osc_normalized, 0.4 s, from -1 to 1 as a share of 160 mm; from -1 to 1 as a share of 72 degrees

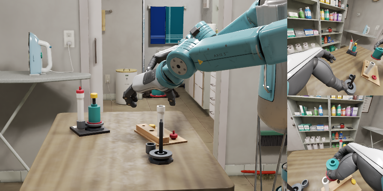R 463 -79 921, 22 60 -77, 94 -34 1, 34, tips 15 21 124, 21 70 126, 4 71 126. L 466 207 912, -12 -70 -71, -99 16 1, 83, tips 15 2 124, 21 -96 126, 4 -96 126. Base. Camera 417 1245 1136, 7 -98 -20, -100 -7 0

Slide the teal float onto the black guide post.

[0.029, 0.582, 0.002, -0.002, 0.003, 0.000, 0.59, 0.000, 0.000, 0.000, 0.000, 0.000, 0.000, 0.000, 0.000, 0.000, 0.000, 0.000, 0.000, 0.000, 0.000, 0.000, -0.74, 0.000, 0.000, 0.000, 0.000, 0.000, 0.000, 0.000, 0.000, 0.000, 0.000, 0.000, 0.000]
